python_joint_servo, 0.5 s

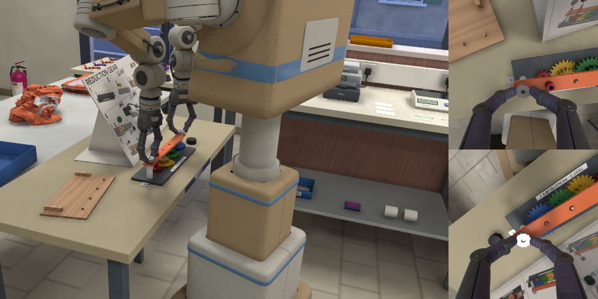R joints 77 14 -109 78 -65 -8 83, 389 -166 78, 0 0 -100, 32 95 0, 19, tips 0 -18 146, 0 18 146. L joints 80 -3 -118 85 -62 -8 -80, 316 67 77, 0 1 -100, 19 -98 -1, 20, tips 0 18 145, 0 -18 146. Torso joints 615. Base. Camera -459 911 594, 49 -78 -39, -83 -55 7
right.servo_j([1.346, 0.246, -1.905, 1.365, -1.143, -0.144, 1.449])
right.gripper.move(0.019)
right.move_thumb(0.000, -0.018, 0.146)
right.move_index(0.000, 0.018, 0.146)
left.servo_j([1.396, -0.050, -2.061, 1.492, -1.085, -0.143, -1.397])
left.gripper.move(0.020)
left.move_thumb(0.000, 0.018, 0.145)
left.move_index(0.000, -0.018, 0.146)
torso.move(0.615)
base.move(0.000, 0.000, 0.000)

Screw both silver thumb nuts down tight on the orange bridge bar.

right.servo_j([1.322, 0.254, -1.855, 1.360, -1.177, -0.171, 1.746])
right.gripper.move(0.005)
right.move_thumb(0.000, 0.008, 0.132)
right.move_index(0.000, -0.018, 0.126)
left.servo_j([1.454, -0.073, -2.146, 1.526, -1.002, -0.099, -1.665])
left.gripper.move(0.004)
left.move_thumb(0.000, -0.007, 0.133)
left.move_index(0.000, 0.017, 0.126)
